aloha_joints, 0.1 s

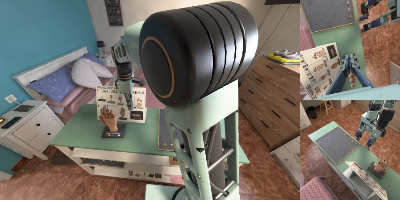R joints -52 19 -20 92 7 71 118, 418 286 1138, 0 0 -100, -100 -5 0, 1. Torso joints 397. Base. Camera 5 141 1543, 76 6 -65, 8 -100 0
[-0.915, 0.327, -0.351, 1.607, 0.116, 1.234, 2.067, 0.00, 0.397, 0.000, 0.000, 0.000]

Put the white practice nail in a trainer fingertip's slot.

[-0.936, 0.437, -0.323, 1.398, 0.141, 1.331, 2.126, 0.00, 0.397, 0.000, 0.000, 0.000]
